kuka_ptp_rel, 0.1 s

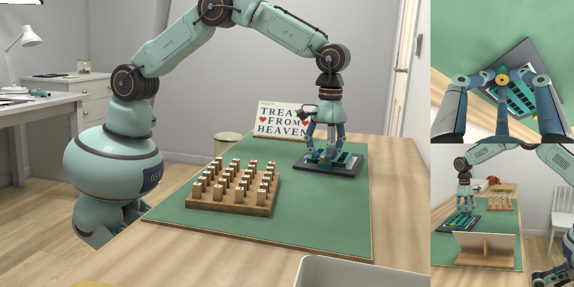R joints 9 36 69 2 63 -116, 584 -96 55, 1 0 -100, -28 96 0, 30, tips 0 -23 146, 20 12 146, -20 12 146. Torso joints 155. Base. Camera 652 -1195 345, -31 92 -24, 94 33 3

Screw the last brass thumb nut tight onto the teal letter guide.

PTP_REL {A1 -0.04, A2 0.13, A3 -0.22, A4 -0.17, A5 0.21, A6 -11.96}
GRIP(29.9)
